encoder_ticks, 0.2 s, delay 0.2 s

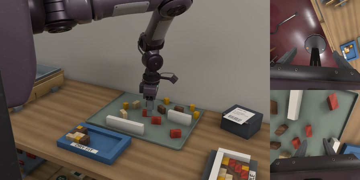R joints 68 108 -108 94 -51 4 28, 208 -606 937, 0 1 -100, -75 67 1, 47. L joints 161 11 -133 120 -34 49 -163, 373 41 1257, 0 0 -100, 0 -100 0, 110. Torso joints 878. Base. Camera -606 -36 1470, 78 -48 -41, -52 -86 1
2824,3272,820,3115,1466,2099,2369,47,3878,2178,537,3417,1659,2607,194,110,878,0,0,2048

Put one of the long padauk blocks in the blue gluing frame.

2809,3241,813,3034,1485,2137,2334,47,3879,2180,536,3419,1659,2607,193,110,878,0,0,2048
